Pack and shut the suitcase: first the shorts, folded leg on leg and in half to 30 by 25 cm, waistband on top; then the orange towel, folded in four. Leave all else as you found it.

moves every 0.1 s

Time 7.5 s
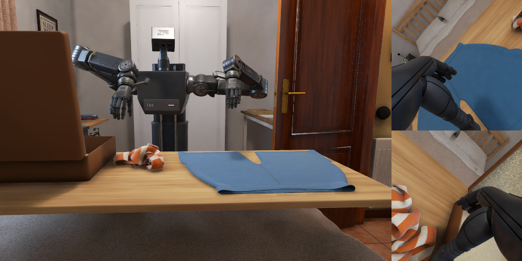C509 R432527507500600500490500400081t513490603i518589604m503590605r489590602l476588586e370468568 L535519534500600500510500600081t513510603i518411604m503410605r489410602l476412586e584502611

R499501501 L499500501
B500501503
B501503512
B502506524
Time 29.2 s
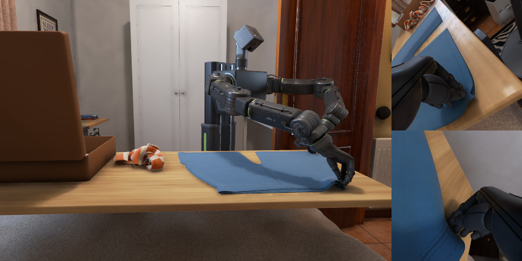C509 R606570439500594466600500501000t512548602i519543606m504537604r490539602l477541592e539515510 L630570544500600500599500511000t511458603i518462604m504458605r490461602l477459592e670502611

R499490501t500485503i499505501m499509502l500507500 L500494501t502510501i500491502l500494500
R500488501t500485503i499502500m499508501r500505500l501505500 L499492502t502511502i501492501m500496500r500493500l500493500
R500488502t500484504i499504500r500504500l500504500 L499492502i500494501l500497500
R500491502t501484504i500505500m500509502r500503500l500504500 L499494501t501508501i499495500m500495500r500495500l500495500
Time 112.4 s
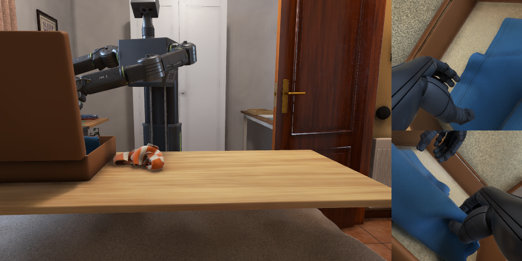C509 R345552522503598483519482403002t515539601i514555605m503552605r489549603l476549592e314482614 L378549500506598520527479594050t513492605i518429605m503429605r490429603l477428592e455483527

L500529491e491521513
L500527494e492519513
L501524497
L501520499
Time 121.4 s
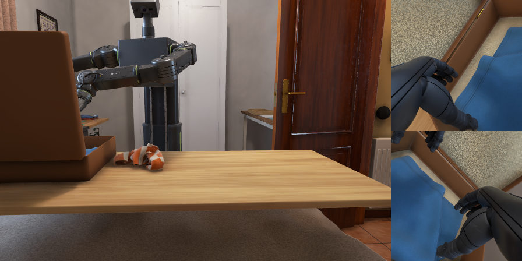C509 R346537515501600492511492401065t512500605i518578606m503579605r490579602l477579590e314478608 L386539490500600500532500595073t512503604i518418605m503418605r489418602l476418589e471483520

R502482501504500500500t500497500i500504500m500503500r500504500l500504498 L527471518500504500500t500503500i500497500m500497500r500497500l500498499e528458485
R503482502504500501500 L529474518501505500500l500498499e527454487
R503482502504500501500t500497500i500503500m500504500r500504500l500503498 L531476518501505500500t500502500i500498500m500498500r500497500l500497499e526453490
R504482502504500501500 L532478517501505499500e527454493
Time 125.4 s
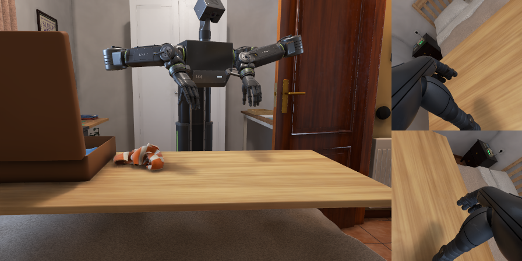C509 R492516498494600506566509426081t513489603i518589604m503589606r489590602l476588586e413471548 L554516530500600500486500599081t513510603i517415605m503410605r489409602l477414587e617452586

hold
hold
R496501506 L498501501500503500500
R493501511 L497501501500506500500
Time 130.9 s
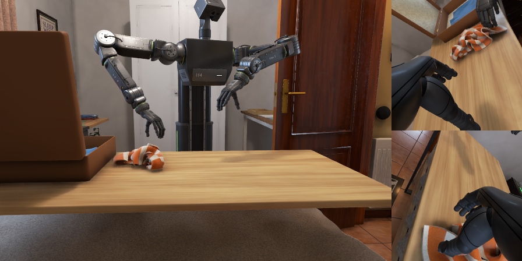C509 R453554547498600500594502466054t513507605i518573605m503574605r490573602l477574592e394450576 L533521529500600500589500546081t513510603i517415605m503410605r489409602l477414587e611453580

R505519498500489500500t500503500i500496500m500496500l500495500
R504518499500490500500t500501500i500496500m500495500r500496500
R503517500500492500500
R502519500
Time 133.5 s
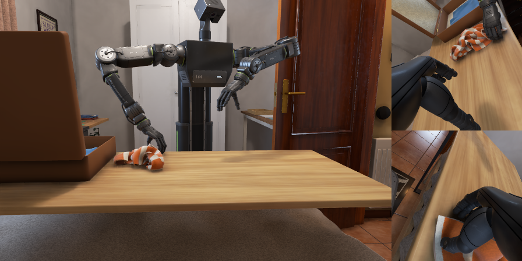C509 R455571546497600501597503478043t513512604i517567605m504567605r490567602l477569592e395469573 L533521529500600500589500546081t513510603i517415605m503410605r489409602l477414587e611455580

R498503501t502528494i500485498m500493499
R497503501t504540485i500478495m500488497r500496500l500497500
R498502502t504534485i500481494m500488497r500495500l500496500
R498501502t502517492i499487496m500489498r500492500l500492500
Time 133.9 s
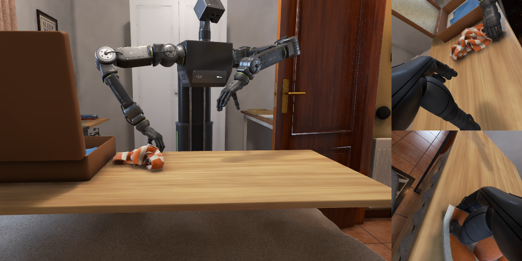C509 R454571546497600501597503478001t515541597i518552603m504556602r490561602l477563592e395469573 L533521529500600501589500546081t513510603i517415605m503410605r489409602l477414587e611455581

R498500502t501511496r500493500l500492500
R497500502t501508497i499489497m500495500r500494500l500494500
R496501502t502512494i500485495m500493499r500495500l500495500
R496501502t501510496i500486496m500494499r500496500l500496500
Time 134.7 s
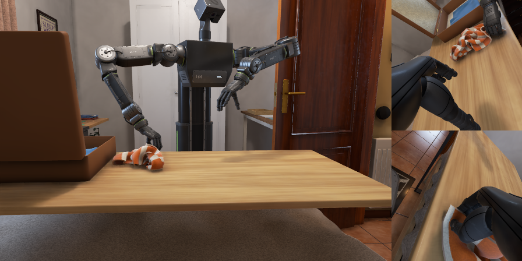C509 R452571547498600501597502478000t513541599i515553605m504552604r490549603l477550592e395468574 L533521529500600500589500546081t513510603i517415605m503410605r489409602l477414587e611455581

R496501501t504521487i502478491m500490496r500498500l500498500
R496501502m500489496
Rt502522486
Rt504522486i501477491
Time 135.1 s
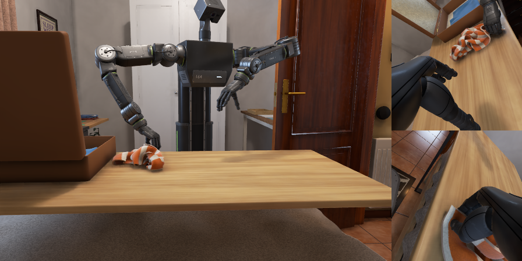C509 R450571547498600501597503478000t513541599i514553605m503551605r490547603l477548592e394467574 L533521529500600500589500546081t513510603i517415605m503410605r489409602l477414587e611455581

Rr500499500l500499500
Rm501489495
Rt503523485i500476490r500498500l500499500
Rm500489495
Rt503524485
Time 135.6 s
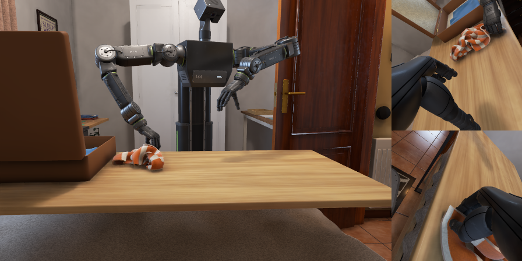C509 R450571547498600501597503478000t515541600i517553606m503550605r490545603l476547592e394467574 L533521529500600500589500546081t513510603i517415605m503410605r489409602l477414587e611455581

Rl500499500
Rm501489495
Rt503524484i500475489m501488495
Rr500499500
Rl501499500
R500501500t504525484m501488494
R500497499
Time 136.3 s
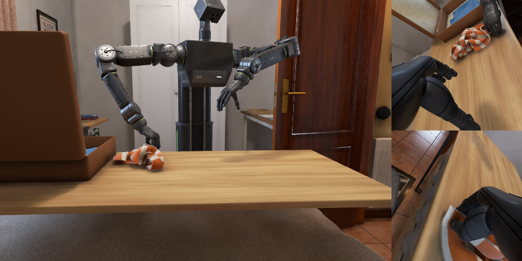C509 R450571547498600501597503478000t514541600i516553606m502550606r490544603l477545592e394467574 L533521529500600500589500546081t513510603i517415605m503410605r489409602l477414587e611455581

R500491497499501499500
R500485496499501498500i500474489
R500481496499502497500
R501479495
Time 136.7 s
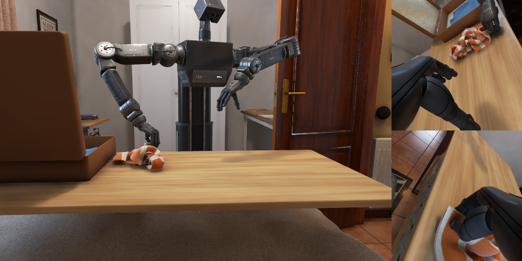C509 R450566545500600500597500476000t515541600i518553606m502550606r490544603l477545592e394463574 L533521529500600501589500546081t513510603i517415605m503410605r489409602l477414587e611455581

R502478495499502497500t503525483
R502476494499502497500r500499500
R502475493499503497500
R502473492499503497500
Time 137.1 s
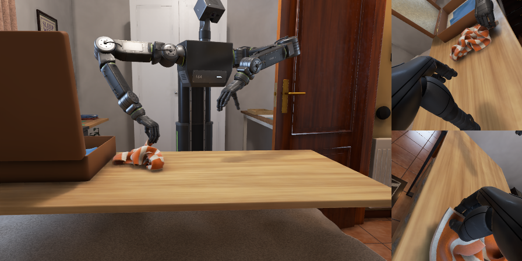C509 R451557542503600499596497474000t515541600i518553606m502550606r490543603l477545592e393457576 L533521529500600501589500546081t513510603i517415605m503410605r489409602l477414587e611455581

R503472492499503496500
R502471492499502496500
R503470491499503496500
R503469491499503496500e498483514
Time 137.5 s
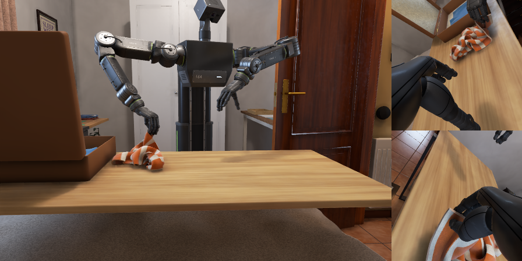C509 R452547539507600497595493471000t515541600i518553606m502550606r490543603l477545592e393451579 L533521529500600501589500546081t513510603i517415605m503410605r489409602l477414587e611455581

R504467490499504496500e497484517
R504466490498505496500e497486519
R505466489498506495500e497487519
R505466489497506495500e498487518
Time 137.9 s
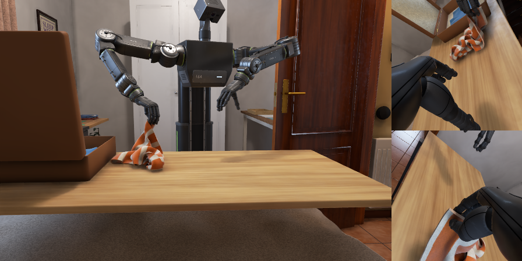C509 R453537536511599496593488466000t515541600i518553606m502550606r490543603l477545592e392447585 L533521529500600501589500546081t513510603i517415605m503410605r489409602l477414587e611455581

R506465488497506495500e498489518
R507464488497506495500e498490518
R508463487497506495500
R508463487498506495500
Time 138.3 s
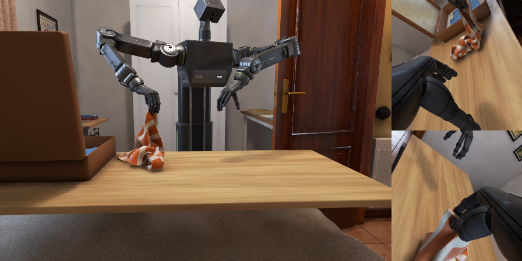C509 R456522530516598491589481459000t515541600i518554606m502550606r490543603l477545592e391443590 L533521529500600501589500546081t513510603i517415605m503410605r489409602l477414587e611455581

R509463487497506495500
R509462487497507495500e501493511
R510462486497507494500e501493509
R510461486497507494500e501492508
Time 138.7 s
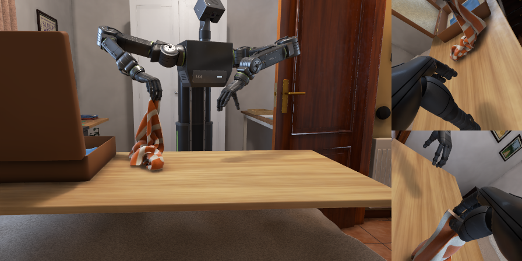C509 R459509525521597487585475453000t515541600i518554606m502550606r490543603l477545592e391440594 L533521529500600501589500546081t513510603i517415605m503410605r489409602l477414587e611455581

R510462487497506494500i498473488
R511461488497506495500
R511461488497506495500l500499500e502493505
R511461489497507495500e502493505
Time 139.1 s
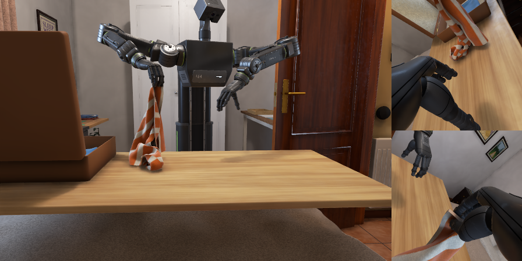C509 R462496520526595482580469448000t514541600i517554606m502550606r490543603l477545592e392437595 L533521529500600501589500546081t513510603i517415605m503410605r489409602l477414587e611454581

R511462489497507494500e502492504
R511462490497507494500
R511462491496506494500
R511462491495506494500
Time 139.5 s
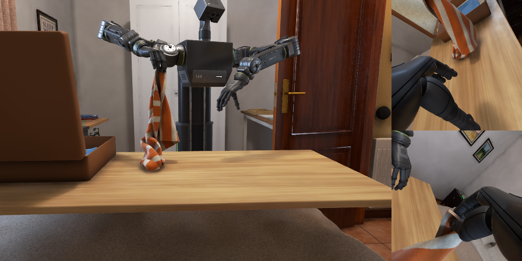C509 R465484517529593478574463444000t514541600i517554606m502550606r490543603l477544592e393434596 L533521529500600500589500546081t513510603i517415605m503410605r489409602l477414587e611454580

R511462492494506494500
R510463493494505494500
R511464493493505494500m502487494
R511465493494505494500
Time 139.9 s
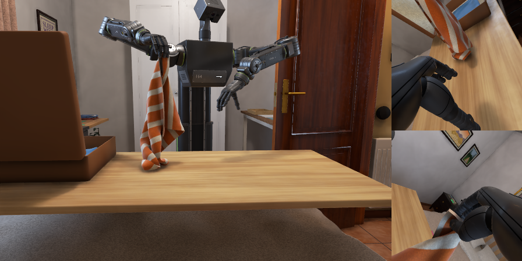C509 R469471513534589469567455442000t514541600i517554606m503550606r490543603l477544592e395430598 L533521529500600500589500546081t513510603i517415605m503410605r489409602l477414587e611454580

R511466493494505494500
R511466494494505494500
R511467495494505494500
R511467496494505494500
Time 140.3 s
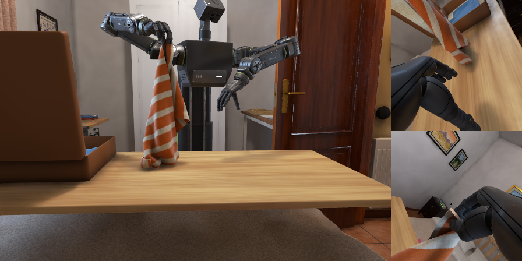C509 R473458510538584461560446441000t514541600i517553606m505551606r490543603l477544592e397424598 L533521529500600501589500546081t513510603i517415605m503410605r489409602l477414587e611454580

R511469496494505494500
R511470496495504494500
R511471496495504495500
R510472497495504495500
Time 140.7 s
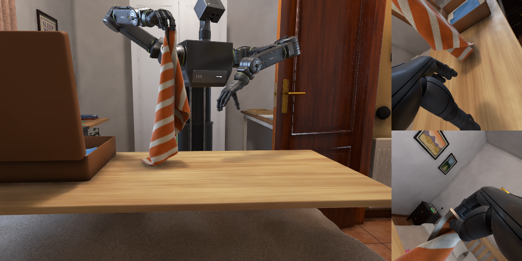C509 R476447507540579454553439442000t514541600i517553606m505551606r490543603l477544592e401418599 L533521529500600500589500546081t513510603i517415605m503410605r489409602l477414587e611454580

R510473497495504496500
R510475498495504496500
R509477498496503496500
R509479499496503496500
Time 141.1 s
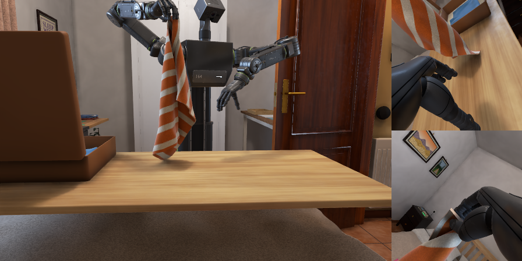C509 R479439506541575449549434442000t514541600i517553606m505551606r490543603l477544592e405412600 L533521529500600500589500546081t513510603i517415605m503410605r489409602l477414587e611454580

R508480499496503496500
R507481499496503497500
R507484499497502497500
R505490500
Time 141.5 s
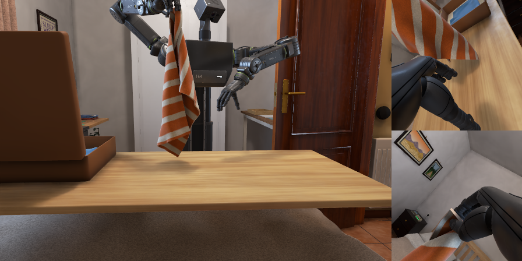C509 R482433505542572445544430444000t514541600i517553606m505551606r490543603l477544592e409408601 L533521529500600500589500546081t513510603i517415605m503410605r489409602l477414587e611454580

R503495501
hold
hold
hold
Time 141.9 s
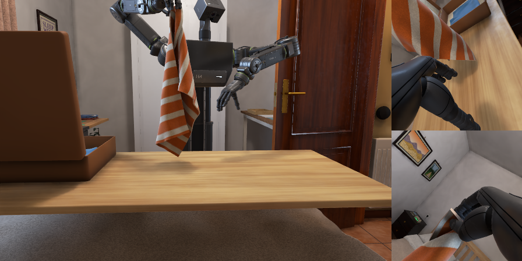C509 R482431505543571444543430444000t514541600i517553606m505551606r490543603l477544592e409407601 L533521529500600500589500546081t513510603i517415605m503410605r489409602l477414587e611454580

hold
hold
hold
R499500502
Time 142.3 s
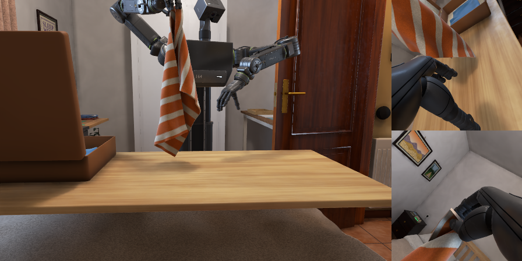C509 R482431505543571444543430444000t514541600i517553606m505551606r490543603l477544592e409407601 L533521529500600500589500546081t513510603i517415605m503410605r489409602l477414587e611454580

hold
hold
R500500502
hold
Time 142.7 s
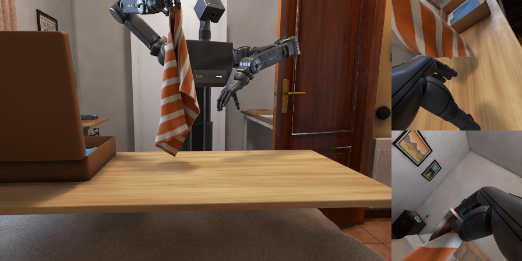C509 R482431505543571444543429444000t514541600i517553606m505551606r490543603l477544592e409408601 L533521529500600500589500546081t513510603i517415605m503410605r489409602l477414587e611454580

hold
hold
hold
hold
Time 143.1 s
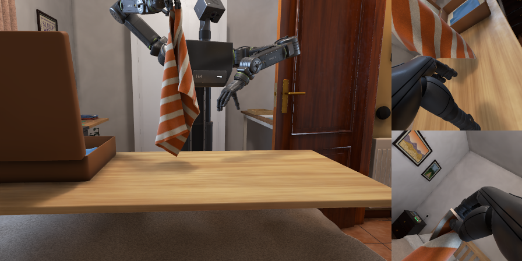C509 R482431505543571444543429444000t514541600i517553606m505551606r490543603l477544592e409408601 L533521529500600500589500546081t513510603i517415605m503410605r489409602l477414587e611454580

hold
hold
hold
hold
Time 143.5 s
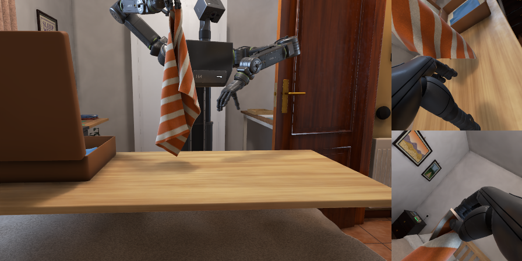C509 R482431505543571444543429444000t514541600i517553606m505551606r490543603l477544592e409408601 L533521529500600500589500546081t513510603i517415605m503410605r489409602l477414587e611454580

hold
hold
hold
hold
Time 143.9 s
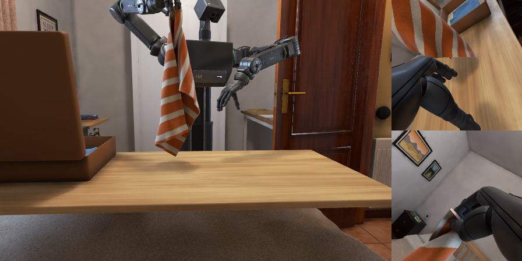C509 R482431505543571444543430444000t514541600i517553606m505551606r490543603l477544592e409408601 L533521529500600500589500546081t513510603i517415605m503410605r489409602l477414587e611454580

hold
hold
hold
hold
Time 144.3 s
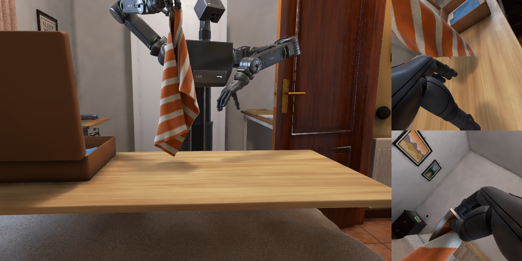C509 R482431505543571444543430444000t514541600i517553606m505551606r490543603l477544592e409408601 L533521529500600500589500546081t513510603i517415605m503410605r489409602l477414587e611454580

hold
hold
hold
hold
hold
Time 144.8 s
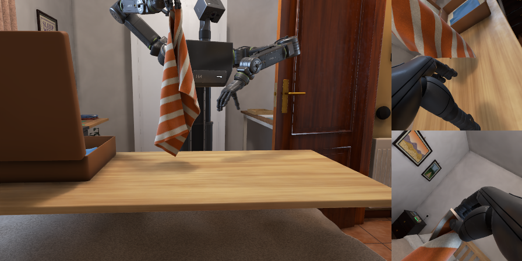C509 R482431505543571444543429444000t514541600i517553606m505551606r490543603l477544592e409408601 L533521529500600500589500546081t513510603i517415605m503410605r489409602l477414587e611454580

hold
hold
hold
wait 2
L501501500501498502500i500497499m500501500r500501500
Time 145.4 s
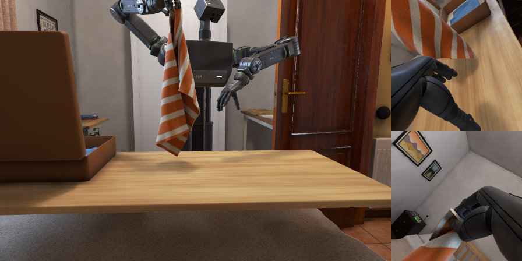C509 R482431505543571444543430444000t514541600i517553606m505551606r490543603l477544592e409408601 L533521529500600500589500546081t513510603i517415605m503410605r489409602l477414587e611454580

L501502499504496503500i500498499m501500500r500502500
L501503498506494505500t500495501i500501500m500501500
L501504497507494507500t500498501i500499500m500502500r500502500l499500500
L501504496508493508500t500493502i500501500m500504500
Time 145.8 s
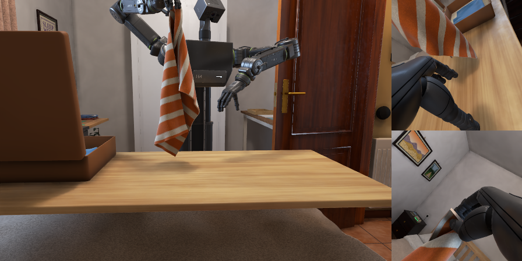C509 R482431505543571444543429444000t514541600i517553606m505551606r490543603l477544592e409408601 L533522528495600506586502550080t513507604i517417606m503412605r489412602l477414587e611457581

L501504495509492509500t500500501i501497499m500502500r500502500l500501500
L500504494510491509500m500502500
L499505494510491510500t500501500i500497499m500502500
L499505492511491510500t500496501m500501500r500502500l499499499
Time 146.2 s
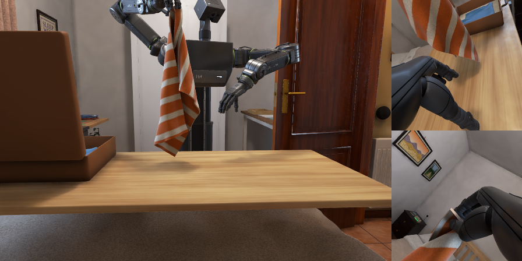C509 R482431505543571444543430444000t514541600i517553606m505551606r490543603l477544592e409408601 L533523526483597516581504559078t513506605i518418606m503415605r489414603l477418589e611463581

L499506492511490511500t500487502i500502500m500503500r500503500l499499500
L498506491512489512500t500498500i500499499m500502500
L498507490512489512500t500494501i500499500m500503500r500503500l499500500e496516499
L497507489513489512500t500506498i500493498r500501500l500501500
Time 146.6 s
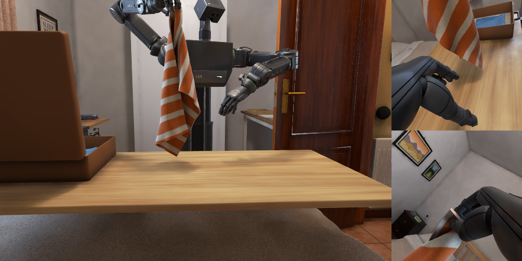C509 R482431505543571444543430444000t514541600i517553606m505551606r490543603l477544592e409408601 L532524523468591527572505569068t513500606i517421607m503417605r489417602l476417589e610470581

L497507489513488512500t500501499i500497498m500503500r500503500l500502501
L496507489513488513500i500498499
L495508488513488513500t500498499m500504500r500504500l500502501
L495508487513488513500
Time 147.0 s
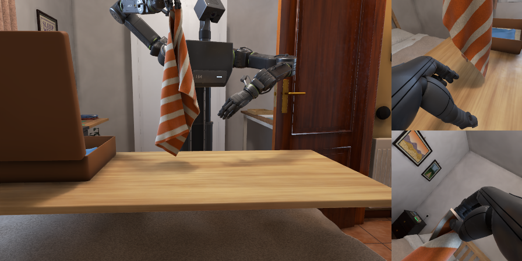C509 R482431505543571444543430444000t514541600i517553606m505551606r490543603l477544592e409408601 L530526519451580535562503579067t513500605i517421607m503421605r489420602l476419590e608477580

L495508487512488514500t500497500i501500498m500504500r500504500l500503501
L494508488510488515500t500496500i500497499m500501500r500502500l500501501
L493508487508488516500t500484500i500501500m500504500l500501501
L491508487507488517500t500497500i500499499r500503500l501503501
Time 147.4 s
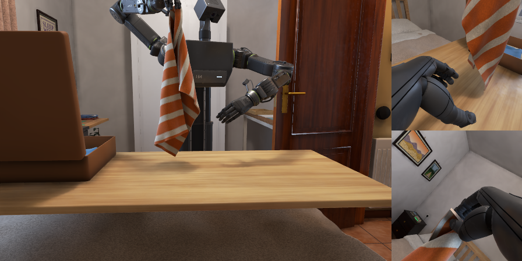C509 R482431505543571444543430444000t514541600i517553606m505551606r490543603l477544592e409408601 L527528514434565537550501587060t513494605i517419606m504424605r489423602l476421590e604485580

L489509486506488517500t500499500i500506499m500505500r500504500l501505501
L488509486506488516500i500508499r500504500l500504501
L486508486506489516500t500495500i500498500m500501500l500501500
L486508486505489515500t501480497i500503501m500505499r500502500l500501500
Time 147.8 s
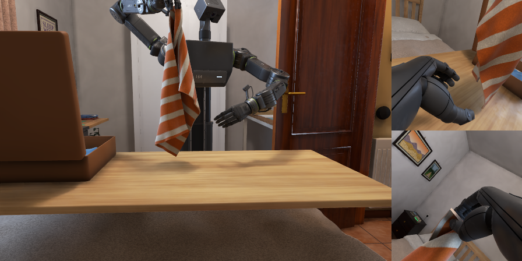C509 R482431505543571444543430444000t514541600i517553606m505551606r490543603l477544592e409408601 L522530509418548532538502593052t513491605i517425606m504428605r489427602l477426592e598494581

L485508486505490515500t500498500i500503500m500504500r500504500l500504500
L485507486505490514500i500509499e475523502
L485507487505491513500t499508501i500507499m500502501r500504500l500503500e473522502
L486506488504491512500t500496500i500497500m500501500r500502500
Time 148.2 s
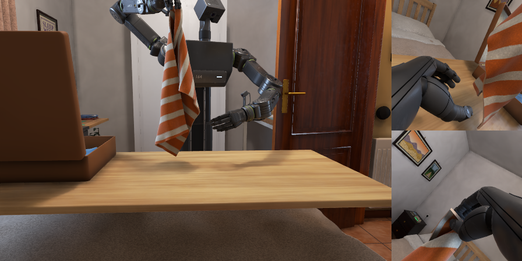C509 R482431505543571444543430444000t514541600i517553606m505551606r490543603l477544592e409408601 L517532503408532525527502596043t513488605i517431605m504432605r490431602l477430592e589503582

L487506489503492510500t500499500i500502500m500502500r500502500l500502500
L489505490503493509500t500497500i500503500r500502500
L490505491503494508500t501491498i500509499m500503499
Lt500502500i500502500m500501500
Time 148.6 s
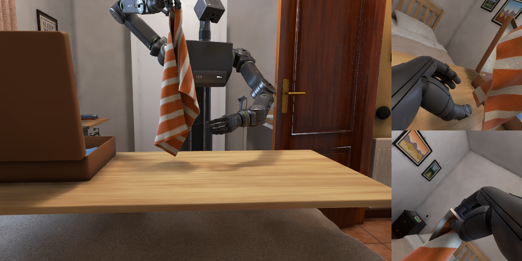C509 R482431505543571444543430444000t514541600i517553606m505551606r490543603l477544592e409408601 L512533499404520518519500598036t513483604i517434605m504435605r490434602l477432592e581507582

L497502498501498503500
Lm500499500
Lm500499500
hold
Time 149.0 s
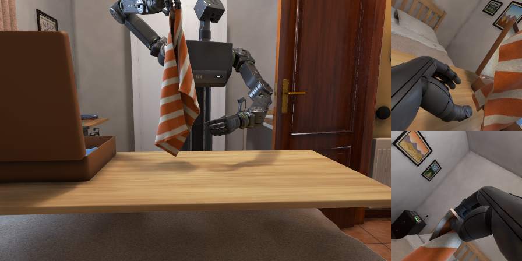C509 R482431505543571444543430444000t514541600i517553606m505551606r490543603l477544592e409408601 L511533498403517517517500599040t513487605i517434605m504434605r490434602l477432592e579507582

hold
L499504501500499500500t500501500m500499500r500499500l500499500
L498507501500497500500t500502500i500499500m500498500r500498500l500498500
L497509501500496500500
L496510501500495500500t500502500i500498500m500498500r500498500l500498500
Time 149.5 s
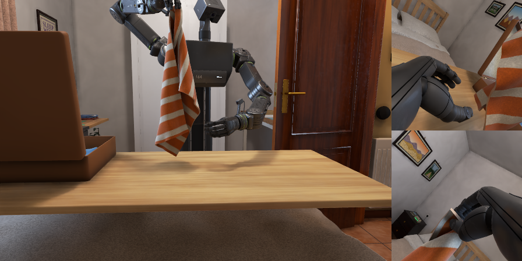C509 R482431505543571444543430444000t514541600i517553606m505551606r490543603l477544592e409408601 L511536498403517514514500599043t512488605i517433605m504433605r490432602l477431592e579508583

L495511501500495500500
L493513501500494500500t500502500i500497500m500498500r500498500l500498500
L492513500500493500500t500502500
L491513500499493500500t500502500i500498500m500498500r500498500l500498500
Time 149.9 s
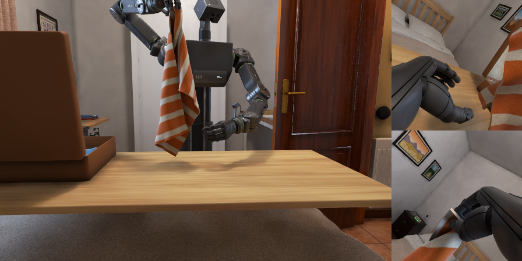C509 R482431505543571444543430444000t514541600i517553606m505551606r490543603l477544592e409408601 L508540498402517507507499600047t512490605i517431605m504431605r489430602l477428592e577511584

L490513501499493500500t500502500i500498500m500498500r500498500
L489513501500492500500t500503500i500498500m500498500r500497500l500498500
L487513501500492500500i500498500m500498500
L486512501500492500500t500503500i500498500m500498500r500498500l500498500
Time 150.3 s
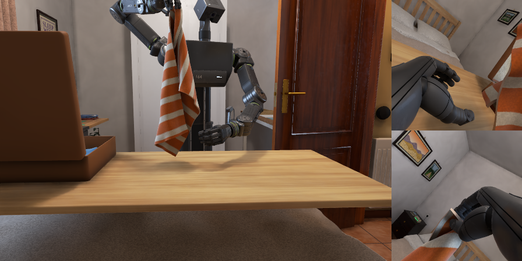C509 R482431505543571444543430444000t514541600i517553606m505551606r490543603l477544592e409408601 L504544498402517498498500600052t512493605i517428605m504428605r489428602l477426592e573515587

L485510501500493500500i500498500m500498500r500498500l501500500e490505504
L484509501500493500500l500499500e489504503
L482508501
L480508500
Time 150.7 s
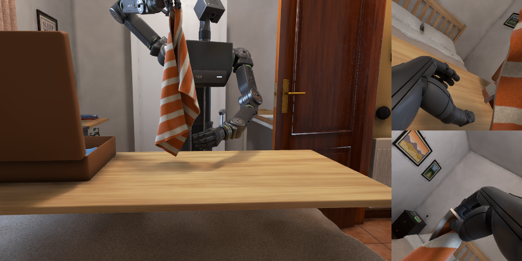C509 R482431505543571444543430444000t514541600i517553606m505551606r490543603l477544592e409408601 L498547498402518491491500600055t512495605i517427605m504427605r489426602l477424592e569517589

L478507500
L477505499
L480503500
L484500500
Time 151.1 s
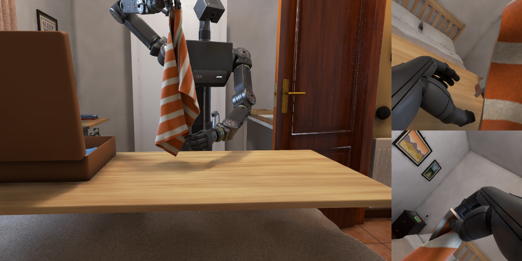C509 R482431505543571444543430444000t514541600i517553606m505551606r490543603l477544592e409408601 L491548497402517491491500600055t512495605i517427605m504427605r489426602l477424592e561516588

L489494500
L492488500
L496484500
L498483500
